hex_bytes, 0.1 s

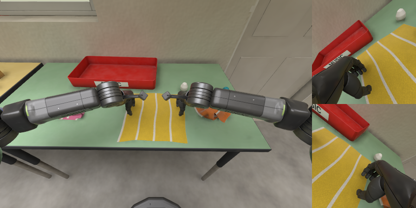R 114 468 396, -5 100 2, 1 -2 100, 41, tips 14 19 124, 21 75 126, 4 75 126, -13 75 122, -28 77 110. L -119 469 400, 5 100 1, -1 1 -100, 41, tips 15 -19 124, 21 -75 125, 4 -75 125, -13 -75 121, -28 -77 109. Base. Head 0 40. Camera 512, 0 74 68, 100 0 0

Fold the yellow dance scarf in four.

8037FA84880180080C9268008008008008008008008008008008008008008008007F9800841800800800934800800800800800800800800800800800800800800800800800800800800
